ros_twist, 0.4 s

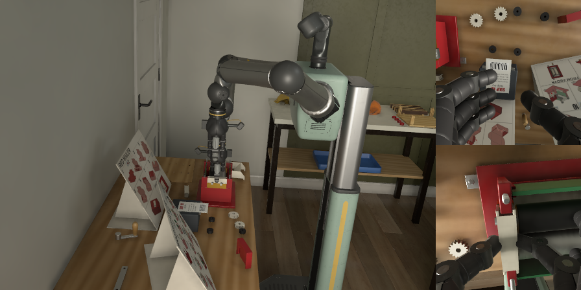R 429 87 123, -1 -8 -100, 1 -100 8, 11, tips 0 -15 144, 23 77 145, 0 14 146, -23 78 145. L 436 303 308, -1 -1 -100, 0 100 -1, 27, tips 0 23 145, 23 -21 147, 0 -21 147, -23 -22 147. Base. Camera 406 1798 909, 1 -94 -35, -100 -4 6

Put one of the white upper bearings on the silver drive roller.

right_twist: {linear: {x: 0.000, y: 0.000, z: 0.000}, angular: {x: 0.00, y: 0.00, z: 0.00}}
right_gripper: {position: 0.011}
right_thumb: {thumb_x: 0.000, thumb_y: -0.086, thumb_z: 0.052}
right_index: {index_x: 0.000, index_y: 0.000, index_z: 0.000}
right_middle: {middle_x: 0.000, middle_y: 0.123, middle_z: 0.100}
right_ring: {ring_x: 0.000, ring_y: 0.000, ring_z: 0.000}
left_twist: {linear: {x: 0.000, y: 0.000, z: 0.000}, angular: {x: 0.00, y: 0.00, z: 0.00}}
left_gripper: {position: 0.026}
left_thumb: {thumb_x: 0.000, thumb_y: 0.000, thumb_z: 0.000}
left_index: {index_x: 0.000, index_y: 0.000, index_z: 0.000}
left_middle: {middle_x: 0.000, middle_y: 0.000, middle_z: 0.000}
left_ring: {ring_x: 0.000, ring_y: 0.000, ring_z: 0.000}
cmd_vel: {linear: {x: 0.000, y: 0.000}, angular: {z: 0.000}}
